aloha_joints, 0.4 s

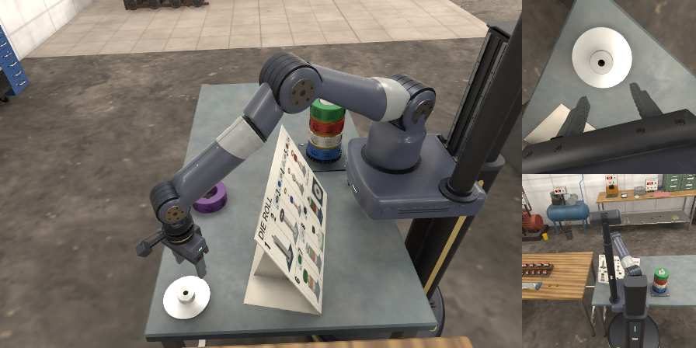R joints -25 72 47 0 62 -27, 614 264 94, -2 -1 -100, 79 -61 -1, 64. Torso joints 575. Base. Camera 430 770 815, 0 -76 -65, -100 3 -4
[-0.443, 1.265, 0.815, 0.004, 1.082, -0.468, 0.58, 0.575, 0.000, 0.000, 0.000]

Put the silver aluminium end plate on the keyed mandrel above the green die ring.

[-0.483, 1.405, 0.604, 0.008, 1.139, -0.438, 0.58, 0.575, 0.000, 0.000, 0.000]
